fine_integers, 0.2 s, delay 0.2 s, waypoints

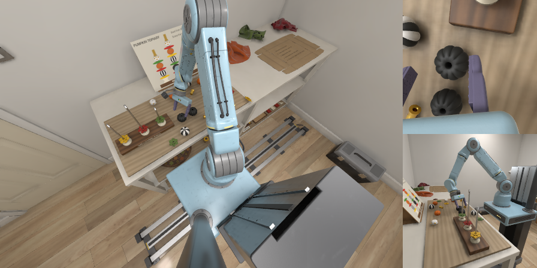R 468 -15 91, -19 52 -84, 94 34 0, 70. Camera -8 147 703, 37 -27 -89, -58 -81 0
46757,-1487,9074,-15090,-21548,-4534,7014

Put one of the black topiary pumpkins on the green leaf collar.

46695,-1560,8676,-15084,-21576,-4497,7014
